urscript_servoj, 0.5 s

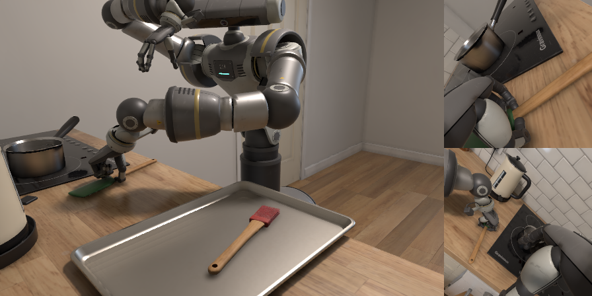R joints 142 26 -82 127 -91 98 -79, 468 5 254, 0 0 -100, 100 0 0, 81, tips 13 -10 103, 18 89 104, 3 90 105, -11 90 102, -24 88 86. L joints 93 38 -77 85 93 -57 -28, 686 87 -5, 0 0 -100, -37 93 0, 3, tips 14 -29 88, 16 -51 89, 6 -37 53, -8 -34 48, -18 -34 44. Torso joints 188. Camera 1010 820 307, -66 -70 -29, -72 69 -3
servoj([2.4726, 0.4456, -1.4319, 2.2229, -1.5852, 1.7018, -1.3711]) # right
rq_move(0) # right
set_thumb([0.013, -0.010, 0.103]) # right
set_index([0.018, 0.089, 0.104]) # right
set_middle([0.003, 0.090, 0.105]) # right
set_ring([-0.011, 0.090, 0.102]) # right
set_little([-0.024, 0.088, 0.086]) # right
servoj([1.6297, 0.6655, -1.3505, 1.4752, 1.6241, -0.9942, -0.4931]) # left
rq_move(246) # left
set_thumb([0.014, -0.029, 0.088]) # left
set_index([0.016, -0.051, 0.089]) # left
set_middle([0.006, -0.037, 0.053]) # left
set_ring([-0.008, -0.034, 0.048]) # left
set_little([-0.018, -0.034, 0.044]) # left
set_torso([0.188])

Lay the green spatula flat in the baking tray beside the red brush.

servoj([1.6664, 0.6720, -1.3289, 1.4938, 1.6361, -1.0399, -0.4677]) # left
rq_move(255) # left
set_thumb([0.015, -0.033, 0.086]) # left
set_index([0.016, -0.045, 0.087]) # left
set_middle([0.006, -0.038, 0.052]) # left
set_ring([-0.008, -0.036, 0.047]) # left
set_little([-0.018, -0.035, 0.043]) # left
